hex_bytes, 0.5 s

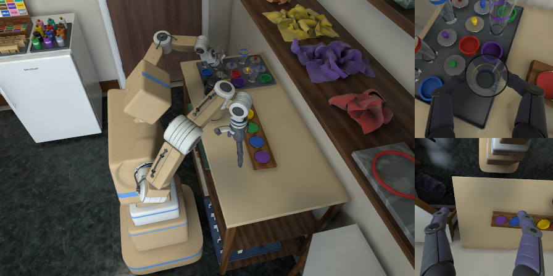R 122 898 690, 0 100 0, -22 0 97, 126, tips 0 -74 146, 0 74 147. L 131 1097 1415, 48 80 36, 59 1 -81, 58, tips 0 42 146, 0 -33 146. Base. Camera 1205, 1 77 64, 100 -2 0

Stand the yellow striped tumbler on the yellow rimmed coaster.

8008008008008008000008008008008008008009EE902503800800800A988007BE7F18008447E9800800800
